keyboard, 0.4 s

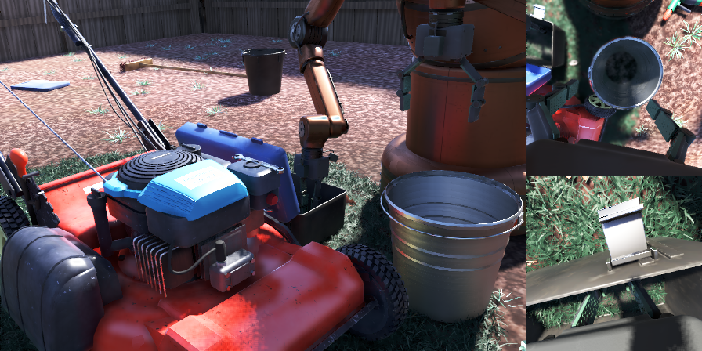R 109 683 1347, -6 100 -6, 70 0 -71, 27. L 349 286 984, 0 100 0, 71 0 -71, 138. Camera 714, -2 38 92, 100 5 0

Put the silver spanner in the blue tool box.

R> r14 z13
